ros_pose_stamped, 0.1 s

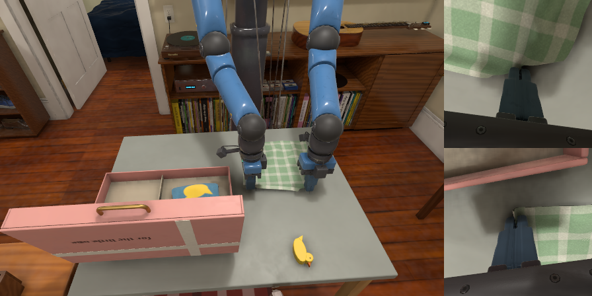R 548 -81 16, 7 3 -100, -100 1 -7, 2. L 568 106 16, 7 -3 -100, 1 100 -3, 1. Base. Camera 1067 -193 662, -74 3 -68, 6 100 -2
right_pose: {position: {x: 0.5482, y: -0.0812, z: 0.0165}, orientation: {x: -0.703, y: 0.710, z: -0.014, w: 0.034}}
right_gripper: {position: 0.0023}
left_pose: {position: {x: 0.5683, y: 0.1059, z: 0.0164}, orientation: {x: 0.003, y: 0.999, z: -0.015, w: 0.034}}
left_gripper: {position: 0.0012}
base: {forward: 0.0000, left: 0.0000, turn_left: 0.000}

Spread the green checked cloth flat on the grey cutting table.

right_pose: {position: {x: 0.5477, y: -0.0830, z: 0.0169}, orientation: {x: -0.703, y: 0.710, z: -0.014, w: 0.032}}
right_gripper: {position: 0.0000}
left_pose: {position: {x: 0.5684, y: 0.1059, z: 0.0172}, orientation: {x: 0.003, y: 0.999, z: -0.013, w: 0.034}}
left_gripper: {position: 0.0000}
base: {forward: 0.0000, left: 0.0001, turn_left: 0.000}
